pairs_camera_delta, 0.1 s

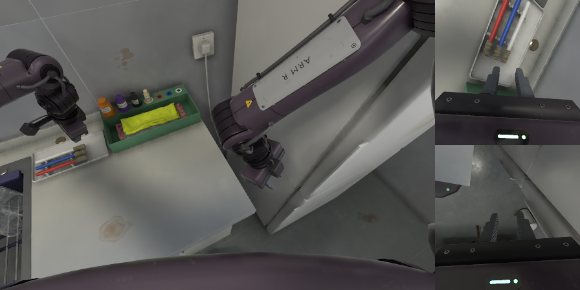R 158 95 575, 47 54 70, 57 -79 23, 32. L -467 -34 672, -40 40 83, -68 -74 3, 28. Base. Camera 657, 0 -56 -83

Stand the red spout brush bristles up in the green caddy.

R: position x=+0 y=+0 z=+0 | L: position x=-9 y=+18 z=+2 rotation rx=-7.6 ry=-0.1 rz=+4.2 grip=-5 | base forward=+0 left=+0 turn_left=+0.0
